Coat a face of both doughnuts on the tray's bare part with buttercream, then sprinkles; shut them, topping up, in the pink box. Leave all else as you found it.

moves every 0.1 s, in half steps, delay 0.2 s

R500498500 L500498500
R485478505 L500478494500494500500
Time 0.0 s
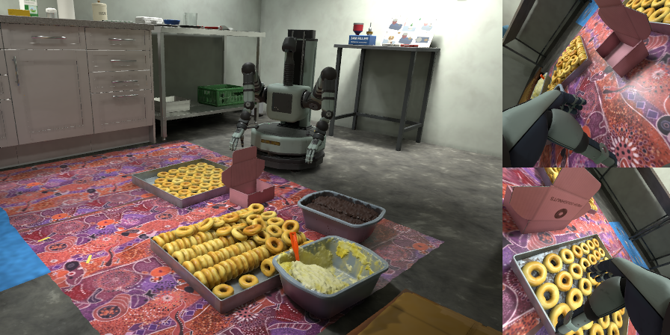C519 R486659823500600500449501414081t513490603i518589604m503590605r489590602e497546871 L588658773500600501552499585081t513510603i518411604m503411605r489410602e610545814

R460444510500498500500 L499444485500482500500
R443422515498496499500 L498420478498474499500
R439418515 L498416476500472500500
R440418516500496500500 L499418474500474500500
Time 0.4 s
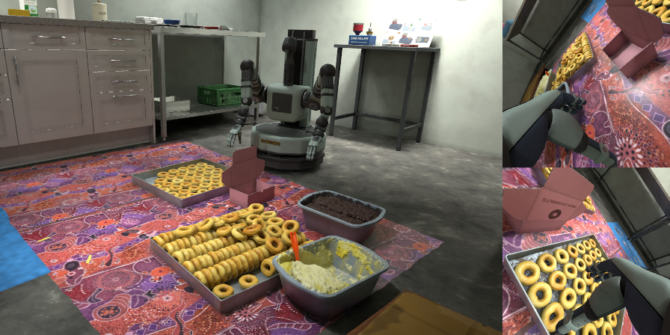C519 R480651824500600500450500414081t513490603i518589604m503590605r489590602e495542875 L588650771500600501545499590081t513510603i518411604m503411605r489410602e609541817

R439416515 L501416475500474500500
R439416515500498500500 L500418477500472500500
R439418515500498500500 L499418474498472499500
R439418515500496500500 L499418474498474499500
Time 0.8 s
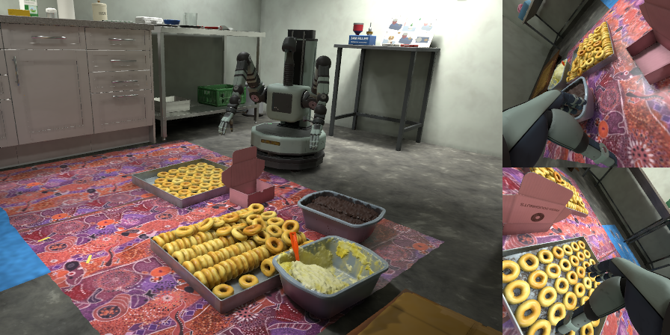C519 R467634827500600500452500412081t513490603i518589604m503590605r489590602e489532891 L589633765500600501526499597081t513510603i518411604m503411605r489410602e604531829

R439418515500496500500 L498418476500474500500
R440416516 L500418477500474500500
R440416516500498500500 L501418475500474500500
R455438511500498500500 L500440483500480500500
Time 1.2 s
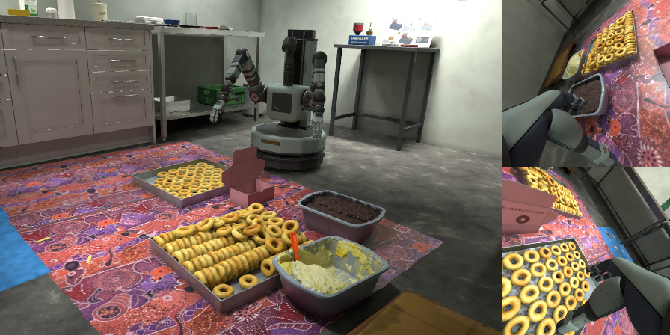C519 R454617830500600500454500411081t513490603i518589604m503590605r489590602e486526904 L589616760500600500506500600081t513510603i518411604m503411605r489410602e599525838

R479472505 L498472493
L501494498
L502500501500500500500
hold
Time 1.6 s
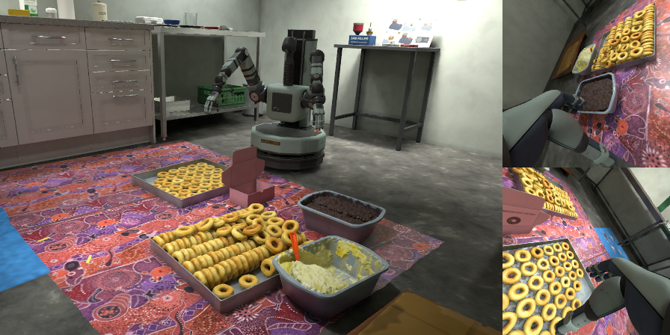C519 R447606832500600500455500411081t513490603i518589604m503590605r489590602e485525911 L589606757500600500494500600081t513510603i518411604m503410605r489410602e596523843

R502504501 L500506500
R502518501e498520499 L500518500e496520499
R500532500e498536499 L499532502e497536501
R499536502e500540500 L499534502e499540502
R499522502e500528500 L500522500e500528500
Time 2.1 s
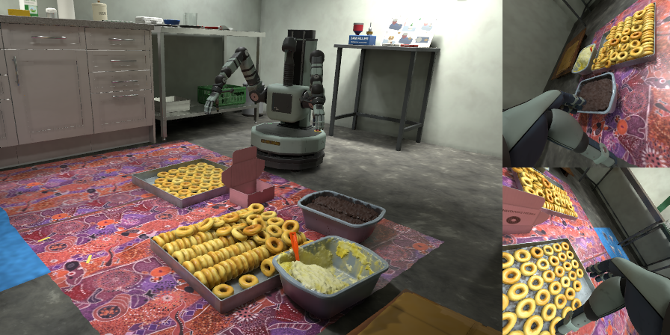C519 R447608832500600500455500411081t513490603i518589604m503590605r489590602e484526911 L589608757500600500494500600081t513510603i518411604m503410605r489410602e596525842

L502510501
R500500500
hold
hold
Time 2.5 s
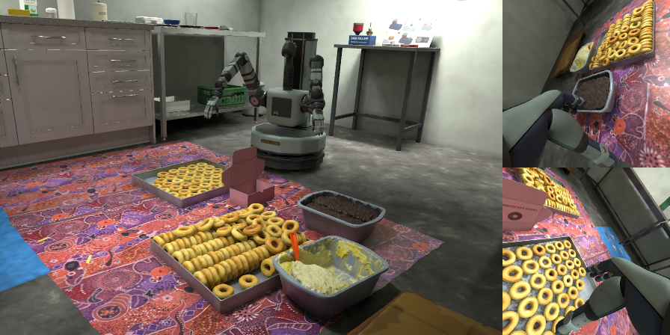C519 R447614832500600500455500411081t513490603i518589604m503590605r489590602e485532911 L589613757500600500494500600081t513510603i518411604m503411605r489410602e596531843

hold
hold
B500496502
L500498500 B499490505
B498483509
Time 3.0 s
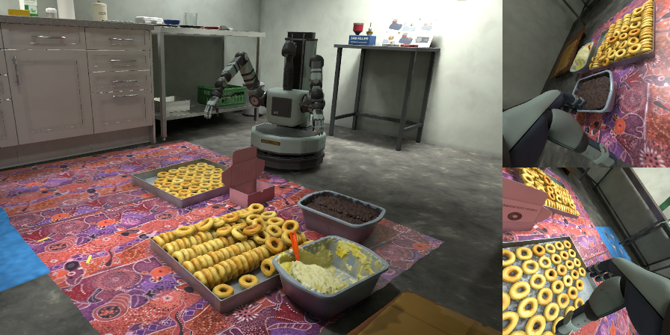C519 R447614832500600500455500411081t513490603i518589604m503590605r489590602e484532911 L589614757500600500494500600081t513510603i518411604m503411605r489410602e596530843

B498476512
B498470516
B497464519
B497459522
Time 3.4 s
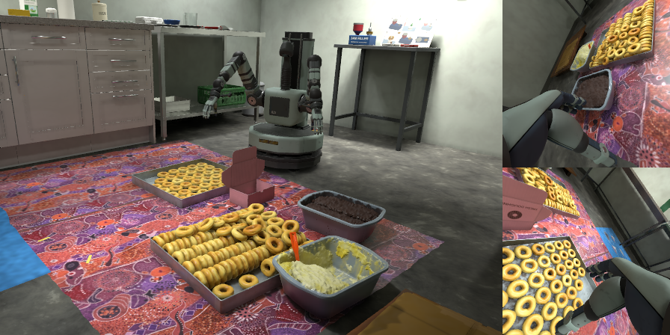C519 R444613833500600500457500410081t513490603i518589604m503590605r489590602e479532913 L587614761500600500492500600081t513510603i518411604m503410605r489410602e593530847

B497453524
B497448526
B496444529
B496440532
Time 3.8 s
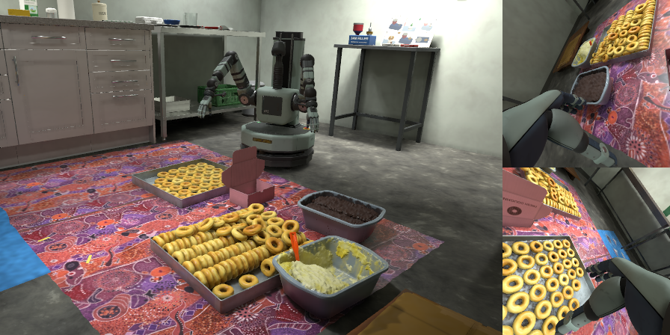C519 R435614835500600500463500407081t513490603i518589604m503590605r489590602e465532917 L583614772500600500485500599081t513510603i518411604m503411605r489410602e583530858

B496436534
B496433535
B496430536
B496428537
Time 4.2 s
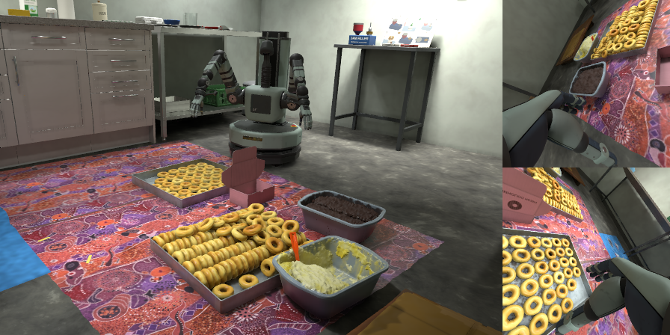C519 R422613837500600500472500404081t513490603i518589604m503590605r489590602e445532922 L575613789499600500476500597081t513510603i518411604m503410605r489410602e567530874

B496426538
B495426539
B495426539
R500502500 B495426538
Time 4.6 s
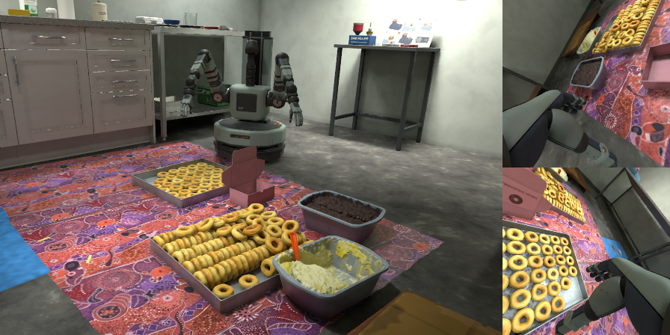C519 R406613838500600500483500402081t513490603i518589604m503590605r489590602e419532924 L563613807500600500466500594081t513510603i518411604m503410605r489410602e545530891

B496427538
B496428538
B496430537
B496433535
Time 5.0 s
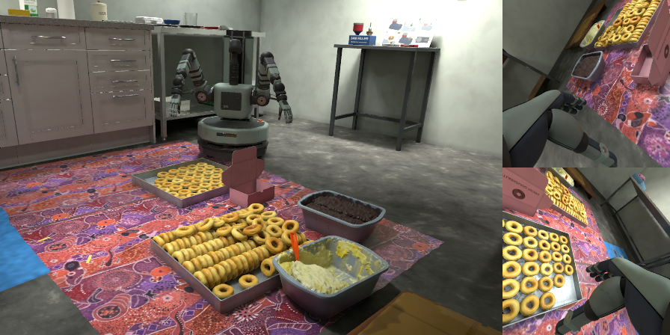C519 R389613837500600500494500400081t513490603i518589604m503590605r489590602e392532925 L549613824500600500455500589081t513510603i518411604m503410605r489410602e522530906

B496436533
B496439531
B497443529
B497447526
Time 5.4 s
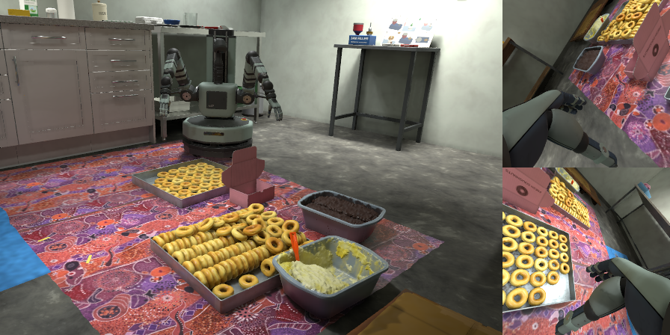C519 R376613835500600500503500400081t513490603i518589604m503590605r489590602e368532922 L537613837500600500447500585081t513510603i518411604m503411605r489410602e499530917

B497453524
B496459522
B497465519
B497471516
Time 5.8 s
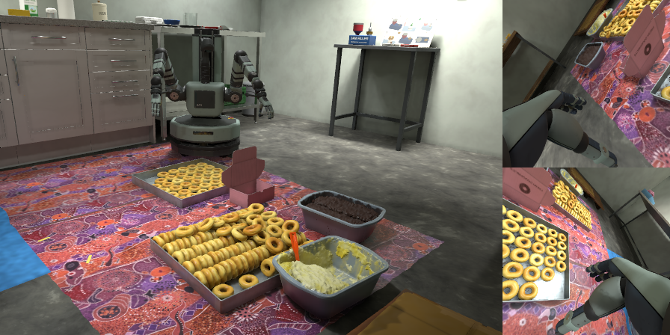C519 R363613832500600500513500401081t513490603i518589604m503590605r489590602e349532918 L522613848500600500439500580081t513510603i518411604m503410605r489410602e480530923

B498476513
B498483509
B499489505
hold
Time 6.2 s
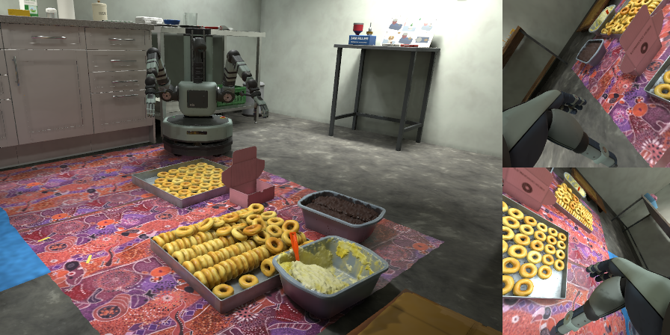C519 R356613830500600500518500402081t513490603i518589604m503590605r489590602e339532915 L515613854500600500435500576081t513510603i518411604m503411605r489410602e469530927

B501497502
B503494503
B505488505
B508482506
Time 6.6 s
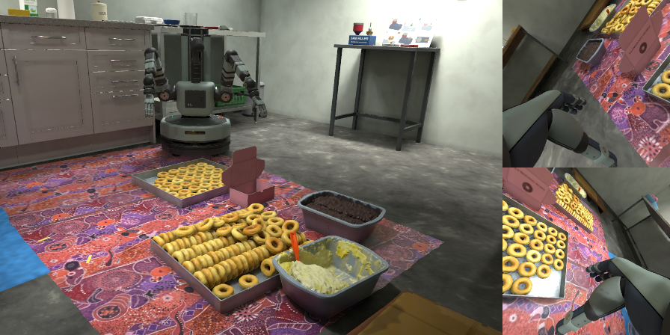C519 R355613829500600500519500402081t513490603i518589604m503590605r489590602e336532914 L513613855500600500435500576081t513510603i518411604m503411605r489410602e467530928

B510477508
B512473510
B514469512
B516464514
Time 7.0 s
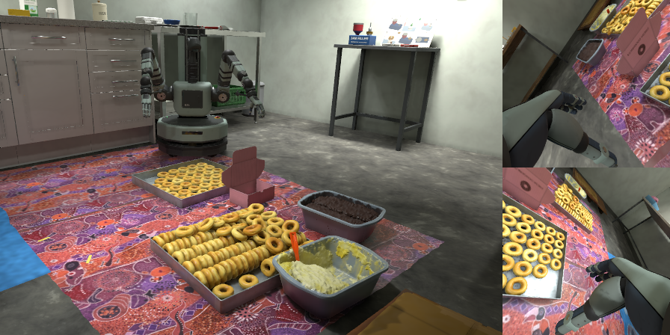C519 R351613824500600500520500402081t513490603i518589604m503590605r489590602e331532909 L508613853500600500433500575081t513510603i518411604m503411605r489410602e461530925

B518460516
B519455517
B521451518
B523448520
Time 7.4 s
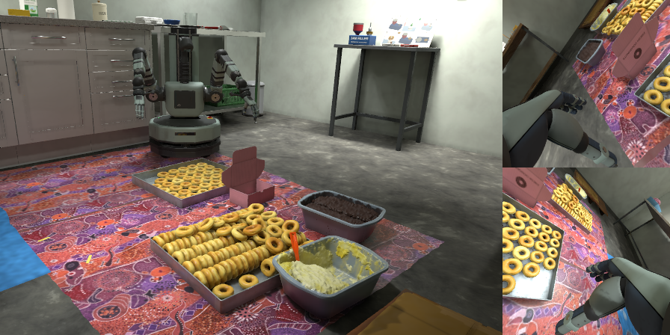C519 R344613816500600500524500403081t513490603i518589604m503590605r489590602e319532898 L500613850500600500431500572081t513510603i518411604m503411605r489410602e449530919

B525446521
B526443523
B527440523
B528437524
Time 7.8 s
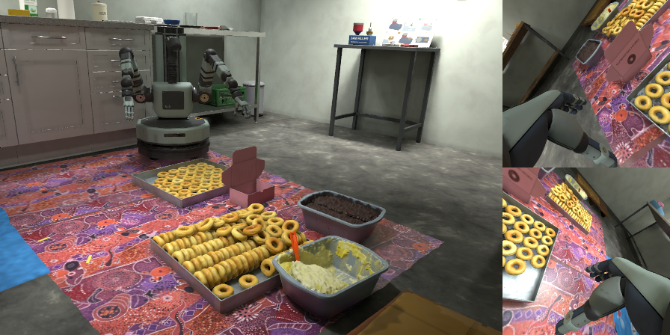C519 R333613801500600500529500404081t513490603i518589604m503590605r489590602e303532881 L487613844500600500427500568081t513510603i518411604m503410605r489410602e431531910

B529435525
B530433526
B531432526
B531432526
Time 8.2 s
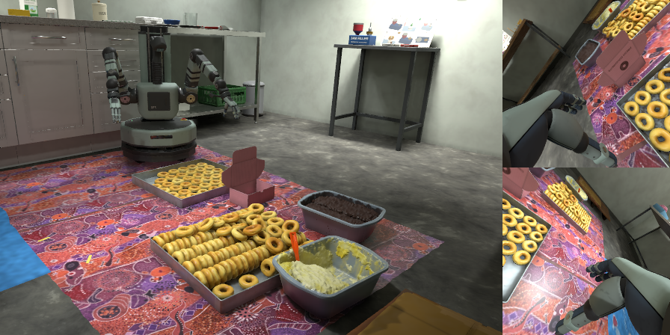C519 R319613779500600500537500407081t513490603i518589604m503590605r489590602e285532860 L469613834500600500422500562081t513510603i518411604m503411605r489410602e410530897

B531432527
B532431527
B532431527
B531431526
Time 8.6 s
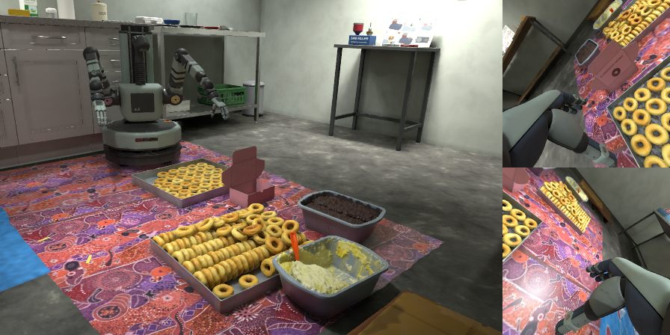C519 R307613756500600500544500410081t513490603i518589604m503590605r489590602e266532834 L452613824500600500417500556081t513510603i518411604m503411605r489410602e389530881

B530432526
B530434526
B529436525
B528438524
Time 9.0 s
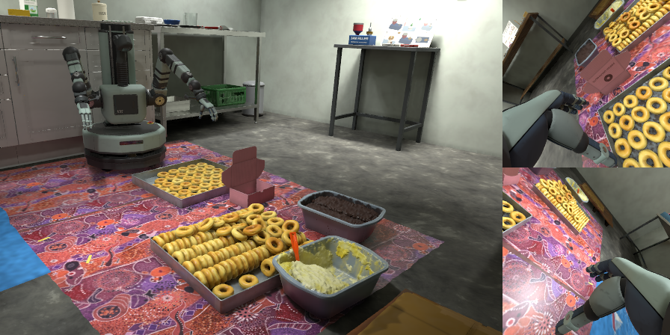C519 R296613733500600500551500414081t513490603i518589604m503590605r489590602e250532807 L436613811500600500413500549081t513510603i518411604m503411605r489410602e368530864

B527440523
B526442522
B524445521
B523449520
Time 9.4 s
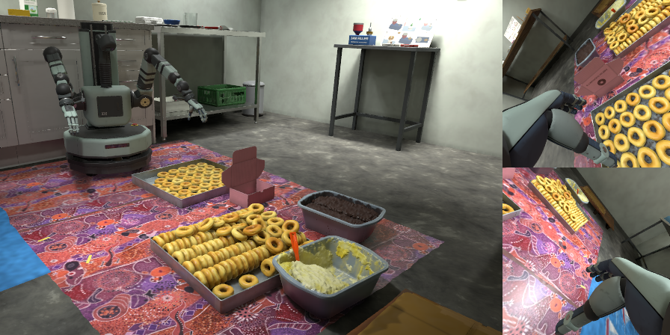C519 R289613710500600500557500418081t513490603i518589604m503590605r489590602e237532781 L422613799500600500409500543081t513510603i518411604m503411605r489410602e351530846

B521453518
B520456517
B518460515
B516465514
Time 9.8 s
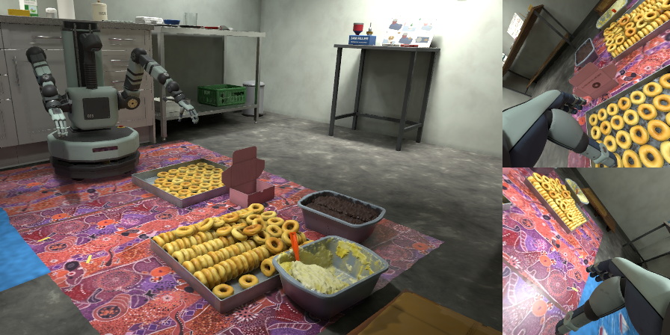C519 R283613692500600500562500421081t513490603i518589604m503590605r489590602e228532759 L412613788500600500407500537081t513510603i518411604m503411605r489410602e337530831

B513469512
B511474510
B509479508
B507484506
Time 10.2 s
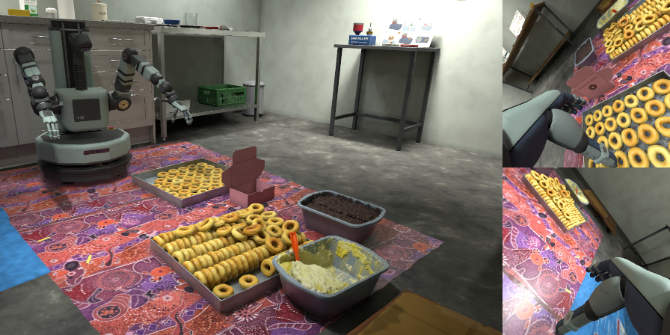C519 R281613680500600500565500424081t513490603i518589604m503590605r489590602e222532744 L405613781500600500406500534081t513510603i518411604m503410605r489410602e329530820

B505488504
B503493502
B502497502
B504497504
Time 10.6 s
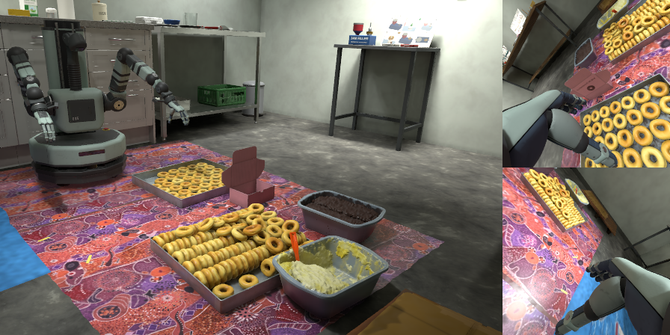C519 R279613672500600500566500425081t513490603i518589604m503590605r489590602e219532736 L402613776500600500405500531081t513510603i518411604m503411605r489410602e324530814

B508492507
B513487511
B518482515
B523478519
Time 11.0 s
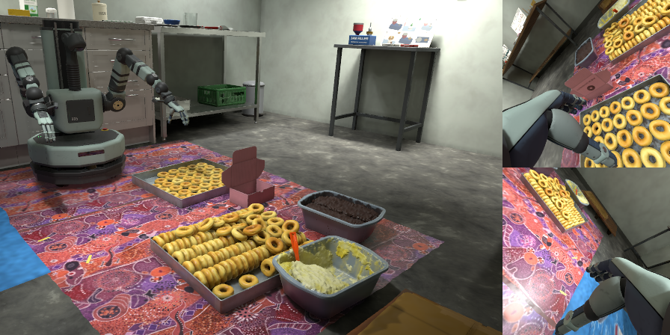C519 R280613670500600500567500426081t513490603i518589604m503590605r489590602e220532733 L401613775500600500405500530081t513510603i518411604m503411605r489410602e324530813

B527474522
B531470526
B535466529
B539463532
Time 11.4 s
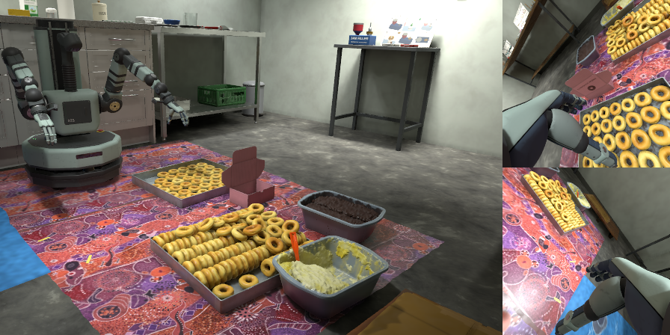C519 R287613659500600500571500430081t513490603i518589604m503590605r489590602e223532719 L402613770500600500403500525081t513510603i518411604m503411605r489410602e323531804

B542461534
B545458537
B548455539
B551453541
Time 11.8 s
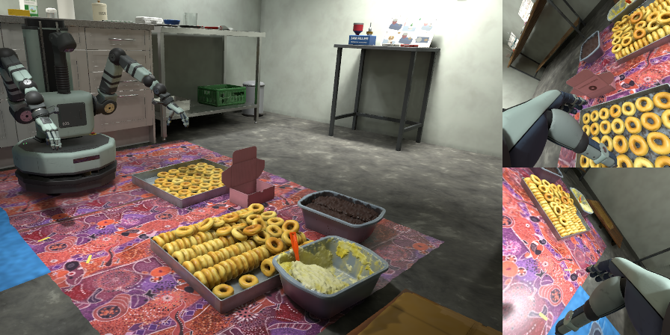C519 R297613643500600500577500436081t513490603i518589604m503590605r489590602e230532695 L403613764500600500402500517081t513510603i518411604m503411605r489410602e321531789

B552452543
B553451544
B554450544
B555450544
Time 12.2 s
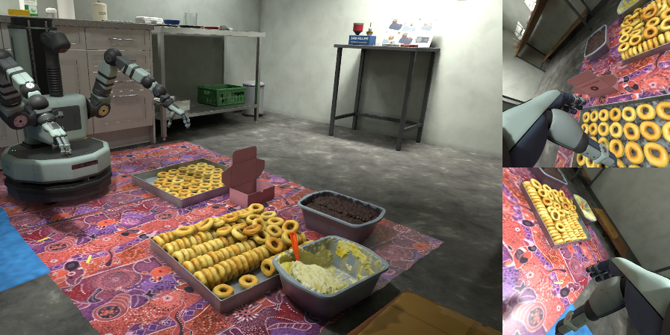C519 R318613620500600500585500447081t513490603i518589604m503590605r489590602e243532665 L406613753500600500400500504081t513510603i518411604m503410605r489410602e322531769

B555450544
B554450544
B553450544
B552452542
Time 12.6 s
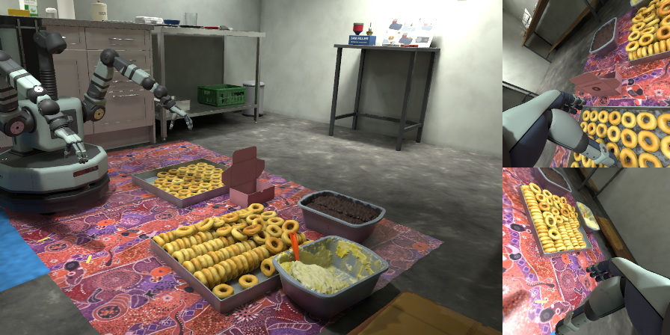C519 R338613602500600500590500457081t513490603i518589604m503590605r489590602e260532634 L410613745500600500400500492081t513510603i518411604m503411605r489410602e325530748

B550454541
B548456539
B545458537
B542460534
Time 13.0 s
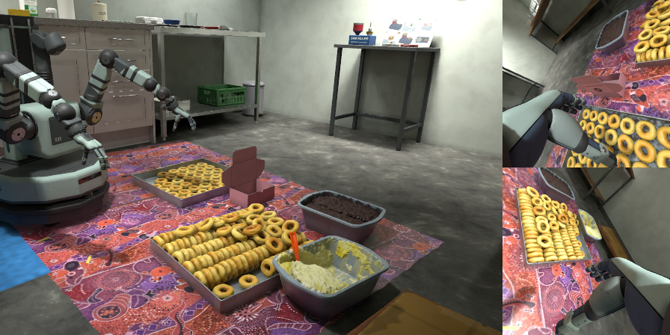C519 R365613583500600500595500470081t513490603i518589604m503590605r489590602e281532607 L417613735500600500402500478081t513510603i518411604m503411605r489410602e331531728

B538463532
B534467528
B531471525
B527475522
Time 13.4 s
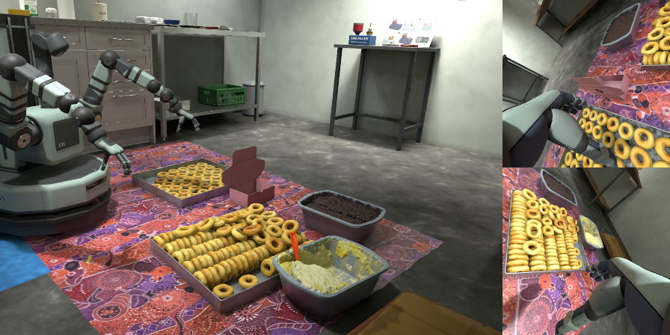C519 R387613571500600500598500480081t513490603i518589604m503590605r489590602e300532587 L422613728500600500405500468081t513510603i518411604m503410605r489410602e337530713

B522479519
B517483514
B513488510
B508492507
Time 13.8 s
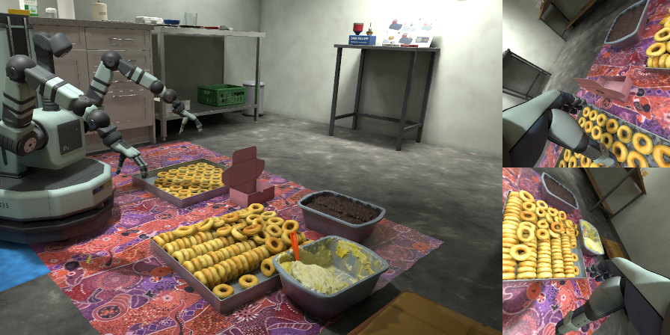C519 R401613565500600500599500487081t513490603i518589604m503590605r489590602e314532575 L426613724500600500408500462081t513510603i518411604m503411605r489410602e343530703

hold
L498500499
hold
hold
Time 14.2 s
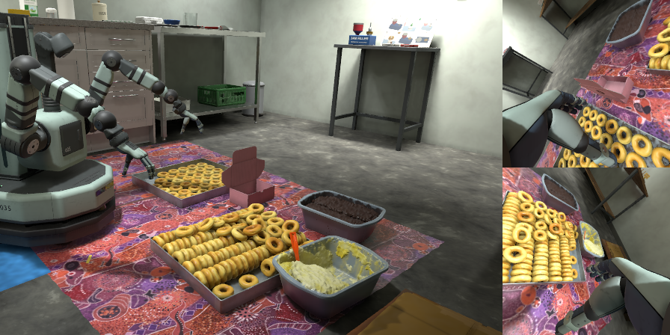C519 R406613564500600500599500489081t513490603i518589604m503590605r489590602e319532571 L428613723500600500408500460081t513510603i518411604m503411605r489410602e344530700

hold
B502498500
B504494501
B508489502
B511484503
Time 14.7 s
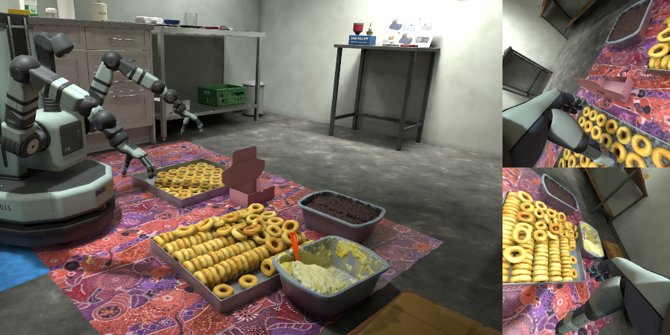C519 R406613564500600500599500489081t513490603i518589604m503590605r489590602e319532571 L427613722500600500408500460081t513510603i518411604m503411605r489410602e345530700

B514480504
B517476505
B520472505
B522468506
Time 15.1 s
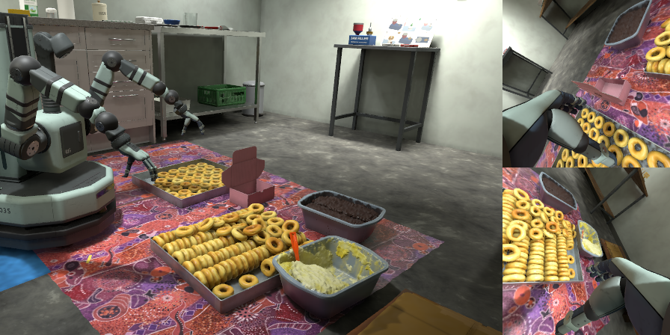C519 R410613558500600500599500490081t513490603i518589604m503590605r489590602e322532564 L430613717500600500409500459081t513510603i518411604m503411605r489410602e347530693

B525464507
B528460508
B531457508
B532454508
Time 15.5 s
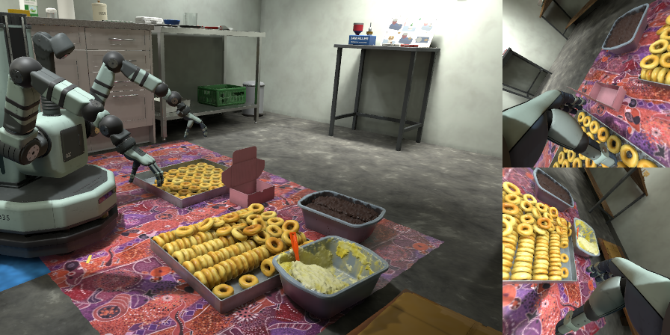C519 R417613547500600500600500491081t513490603i518589604m503590605r489590602e331532550 L435613706500600500409500458081t513510603i518411604m503411605r489410602e353530680

B534451509
B537448510
B539446510
B540444510
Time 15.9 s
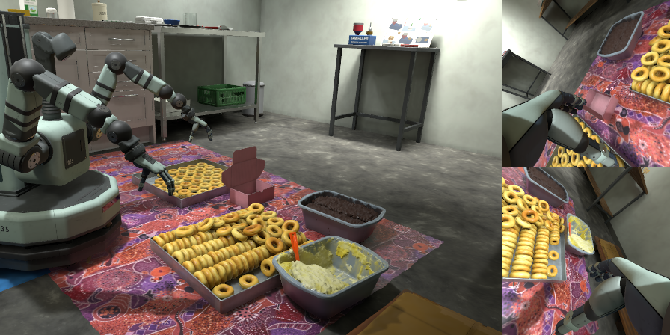C519 R429613529500600500600500494081t513490603i518589604m503590605r489590602e343532530 L443613689500600500410500455081t513510603i518411604m503411605r489410602e362530660

B540442511
B542440512
B543439511
B544439511
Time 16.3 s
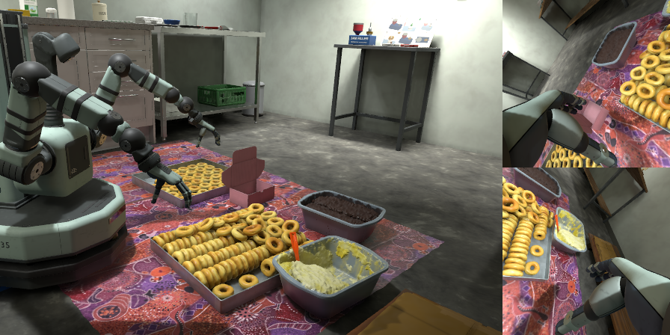C519 R447614505500600500600500497081t513490603i518589604m503590605r489590602e359532505 L455613665500600500412500452081t513510603i518411604m503411605r489410602e374530636

B544438512
B544438512
B543438512
B543439511
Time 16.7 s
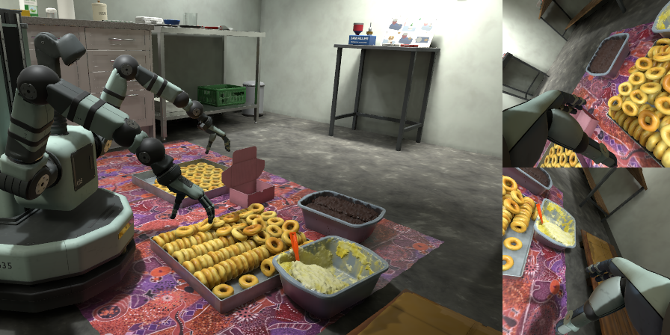C519 R465613481500600500600500501081t513490603i518589604m503590605r489590602e377532479 L468613642500600500414500449081t513510603i518411604m503411605r489410602e388530609

B542440512
B542441511
B541443511
B540445511
